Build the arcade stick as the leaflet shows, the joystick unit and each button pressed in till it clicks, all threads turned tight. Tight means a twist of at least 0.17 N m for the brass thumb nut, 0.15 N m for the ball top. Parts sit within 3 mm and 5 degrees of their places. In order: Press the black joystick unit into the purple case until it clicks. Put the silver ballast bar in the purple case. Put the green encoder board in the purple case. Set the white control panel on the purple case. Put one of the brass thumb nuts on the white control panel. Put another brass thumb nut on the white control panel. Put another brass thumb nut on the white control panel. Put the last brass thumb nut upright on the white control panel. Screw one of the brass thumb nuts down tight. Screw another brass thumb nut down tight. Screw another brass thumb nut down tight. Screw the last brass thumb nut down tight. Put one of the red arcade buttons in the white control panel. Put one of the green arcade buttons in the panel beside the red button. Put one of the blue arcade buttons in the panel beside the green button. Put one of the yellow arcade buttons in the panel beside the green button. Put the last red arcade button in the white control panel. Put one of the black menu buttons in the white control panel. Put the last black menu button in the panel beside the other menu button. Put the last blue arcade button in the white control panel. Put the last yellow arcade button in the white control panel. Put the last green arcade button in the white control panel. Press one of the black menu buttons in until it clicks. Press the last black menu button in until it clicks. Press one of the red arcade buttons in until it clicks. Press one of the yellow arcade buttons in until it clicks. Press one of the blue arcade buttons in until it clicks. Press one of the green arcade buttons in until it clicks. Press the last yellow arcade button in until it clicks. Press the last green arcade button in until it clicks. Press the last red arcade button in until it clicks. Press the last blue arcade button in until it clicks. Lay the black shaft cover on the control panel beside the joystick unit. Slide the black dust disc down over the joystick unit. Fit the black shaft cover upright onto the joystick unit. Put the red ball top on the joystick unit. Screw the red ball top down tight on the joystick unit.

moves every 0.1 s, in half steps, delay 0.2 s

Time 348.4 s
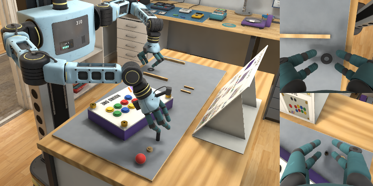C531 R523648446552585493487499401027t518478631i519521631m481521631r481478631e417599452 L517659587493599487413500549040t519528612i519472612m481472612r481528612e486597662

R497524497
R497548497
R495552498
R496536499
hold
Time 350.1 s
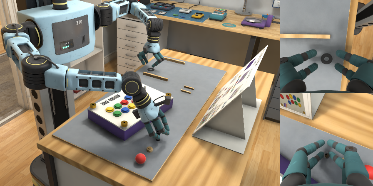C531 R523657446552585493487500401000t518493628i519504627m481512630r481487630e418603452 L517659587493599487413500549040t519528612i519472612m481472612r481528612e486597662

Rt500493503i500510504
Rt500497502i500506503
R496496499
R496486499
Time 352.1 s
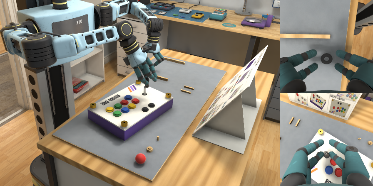C531 R512629499552585493487500401011t518486632i519514632m481514631r481486631e422585456 L517659587493599487413500549040t519528612i519472612m481472612r481528612e486597662

R495504515
hold
Rm500497499
hold
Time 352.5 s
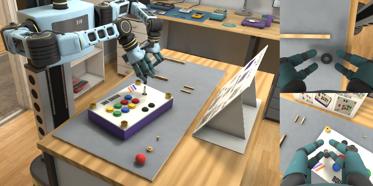C531 R511630504552585493487500401011t518487632i519514632m481514632r481486631e424585458 L517659587493599487413500549040t519528612i519472612m481472612r481528612e486597662

hold
Rr500503499
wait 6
R497504503498500488500m500497498 L496518499
R498508505498500477500 L496538501500502500500
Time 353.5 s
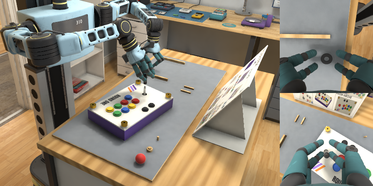C531 R511630504552585493487500401011t518487632i519514632m481514631r481486631e424585458 L517659587493599487413500549040t519528612i519472612m481472612r481528612e486597662

R496512506499500479500r500503498 L494542502
R497512503m500498499 L496530501
R496512501499500496500 L496518501
R498514501 L500510500
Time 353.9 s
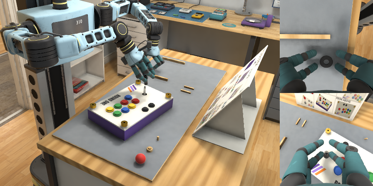C531 R511631504561579492487500401011t518487632i519514632m481513630r481486631e422587456 L516665587492599487414500550040t519528612i519472612m481472612r481528612e487597662

R498516501r500503499 L497506499
R497516499 Lt500497497i500503497m500503497r500497497
R497518499r500503500 Lt500491497i500509497m500509497r500491497
R497520499 Lt500490498i500509497m500510498r500490498
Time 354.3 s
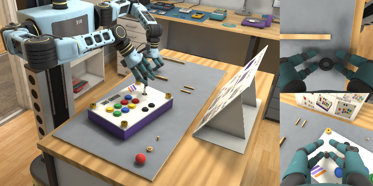C531 R511634505561579492487500401011t518487632i519514632m481514631r481486630e422588456 L516667587493599487414500550040t519528612i519472612m481472612r481528612e487596662

R497524499m500498500 L498502501t500499500i500501500m500501500r500499500
R496526499m500500501r500500501 Lt500495497i500508495m500509496r500491496
R496530501m500501501r500498501 Lt500489492i500516488m500516489r500484489
R496532501 Lt500483488i500523481m500523482r500477482
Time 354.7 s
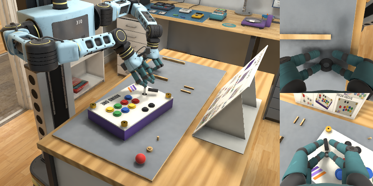C531 R511638504561579492487500401011t518487632i519514632m481512630r481489630e422590456 L516668587493599487414500550026t519520610i519479610m481480609r481520609e487597662

R498528501m500501500r500498500 Lm500523480r500477480
R497522499 Lt500505503i500492507m500503500r500497500
R497514499 Li500487509
R497508499t500495499i500505499m500505500r500495500 Li500487509m500504500r500496500
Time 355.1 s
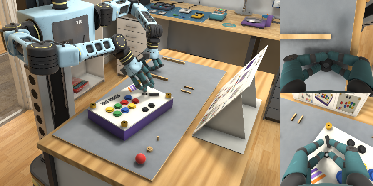C531 R511643504561579492487500401011t518487632i519514632m481513631r481487631e423593456 L516668587493599487414500550000t519508604i519497599m481481609r481520609e487597662

Rt500491499i500508499m500509500r500491500 L497500499t500504502m500504500
Rr500492500 Li500497502r500495499
R498500501t500495500i500505500 Lm500505499
Lr500494499
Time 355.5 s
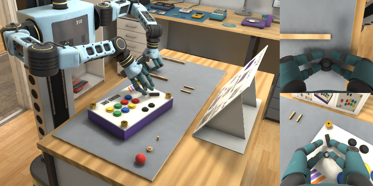C531 R511645504561579492487500401021t518481631i519519631m481518631r481482631e423593456 L516667587493599487414500550016t519516609i519484608m481481610r481520610e487596662

Lm500506498r500494498
hold
Lm500507497r500493497
hold
Lm500508497r500492497
Lr500492496
Lm500509496
R497496499 L497500499r500491496
R497478499 L497488497r500491495
R497458497 L497474491m500510495r500490495
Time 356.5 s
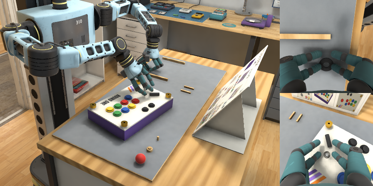C531 R511645504561579492487500401028t518478631i519522631m481522631r481478631e423594456 L516667587493599487413500550017t519517609i519483609m481481610r481519611e487597662

R496438478 L493460469
R493432451501502502500 L489454440m500510494r500489494
R494444417501504502500 L486450409m500511493
R492466390501506504500t500494500i500507500m500506500r500494500 L485452393r500489493
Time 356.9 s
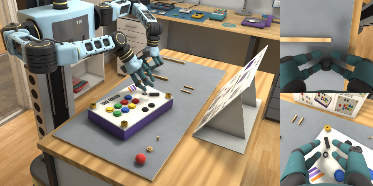C531 R511636501561579492486500401028t518478631i519522631m481522631r481478631e420589454 L516662582493599487413500550017t519517609i519483609m481481611r481519611e491597660

R491488376501508504500t500490500i500510500m500510500r500490500 L483452383r500488493
R491502374502508506500 L483454383m500512492r500488492
R491510374502508506500i500506500e471506485 L481456382e581484394
R489514374500510506500e462508482 L481458382m500513491r500487491
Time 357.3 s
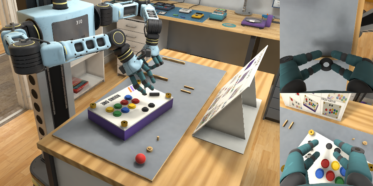C531 R510632480558581490482501402043t518470631i519529631m481529631r481471631e411589448 L513653562493599488414500550017t519517609i519483609m481481611r481519611e507597645

R489520374499510504500e462510484 L481460382
R489524374499510504500 L483462381m500513490
R489528374499510504500 L482464379r500486490
R490530376499510504500 L482466379m500514490
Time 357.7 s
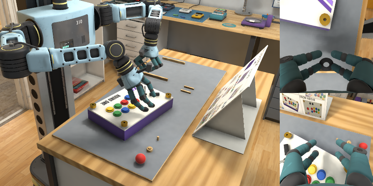C531 R508636457555583488477501403047t518468631i519532631m481532631r481468631e404591445 L510646541492599488413500550017t519517609i519483609m481481611r481519611e519592624

R490534378499510504500 L482470379m500514489r500486489
R491536380499510504500 L482474379r500485489
R491538386 L483480383m500515489
R493540396499506503500 L484488391r500485488
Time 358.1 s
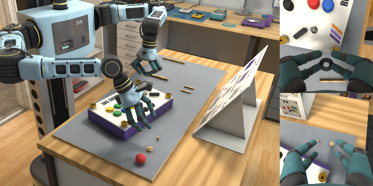C531 R507642435551585485471501404047t518468631i519532631m481532631r481468631e402594444 L507640518492599488414499550017t519517609i519483609m481481610r481519610e523589601

R494538417 L489502415m500516488r500484488
R495534444498504501500 L492514441
R496520472 L498514471r500484487
Lm500517487
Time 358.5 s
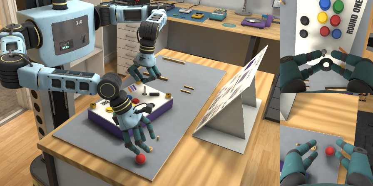C531 R506649418550585484469500405047t518468631i519532631m481532631r481468631e404598445 L505640501492599488413499550017t519517609i519483609m481481610r481519610e521589584

Lr500483487
Lr500483486
Lm500517486
Lm500518486r500482486
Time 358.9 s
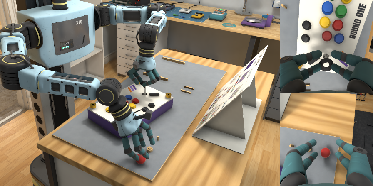C531 R506650417550585483468500405047t518468631i519532631m481532631r481468631e404599445 L505641500493599487414500550017t519517609i519483609m481481610r481519610e520589583

Lr500482485
L499500503m500518485
Lm500519485
Lr500481484
Lm500519484
hold
Lm500520483r500480483
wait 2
Lm500521482r500480482
Lr500479482
R499498504 L499500503
L499500504m500521481r500479481
Lm500522481
Lm500522480r500478480
